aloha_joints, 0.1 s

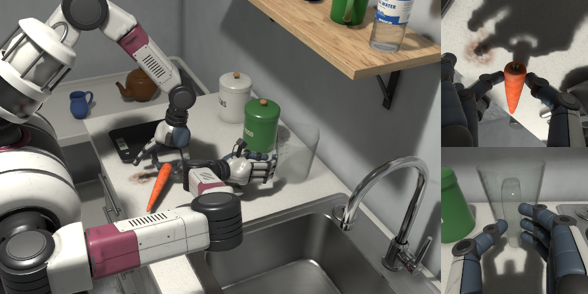R joints 96 7 66 87 4 71 22, 729 52 997, 98 11 -17, 11 -99 0, 17, tips 0 -19 145, 23 14 146, 0 16 146, -23 15 146. L joints 148 1 13 106 -7 -48 156, 472 164 971, -19 -2 -98, 76 -64 -14, 25, tips 0 23 144, 23 -83 143, 0 -20 146, -23 -83 143. Torso joints 199. Camera 93 -884 1880, 37 71 -60, 90 -43 5
[2.591, 0.012, 0.225, 1.854, -0.128, -0.835, 2.730, 0.20, 0.000, 0.023, 0.144, 0.023, -0.083, 0.143, 0.000, -0.020, 0.146, -0.023, -0.083, 0.143, 1.676, 0.119, 1.152, 1.524, 0.066, 1.246, 0.382, 0.13, 0.000, -0.019, 0.145, 0.023, 0.014, 0.146, 0.000, 0.016, 0.146, -0.023, 0.015, 0.146, 0.199]

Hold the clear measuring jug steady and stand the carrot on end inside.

[2.662, 0.023, 0.234, 1.783, -0.099, -0.963, 2.679, 0.08, 0.000, 0.007, 0.139, 0.023, -0.078, 0.145, 0.000, 0.003, 0.136, -0.023, -0.079, 0.145, 1.672, 0.117, 1.150, 1.519, 0.064, 1.244, 0.384, 0.02, 0.000, -0.004, 0.139, 0.023, 0.008, 0.144, 0.000, 0.006, 0.143, -0.023, 0.006, 0.143, 0.199]
